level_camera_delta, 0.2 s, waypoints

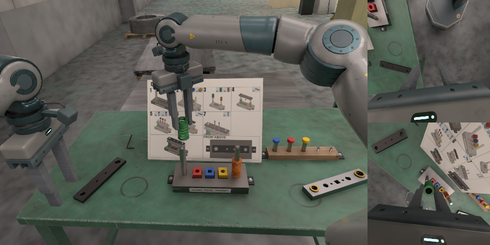R -32 391 606, 1 100 0, 87 0 49, 33. L -294 397 378, 0 100 0, -8 0 -100, 57. Base. Camera 1485, -4 54 84, 100 7 0

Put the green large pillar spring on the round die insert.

R491515497500500500467 L500500500 B500500500
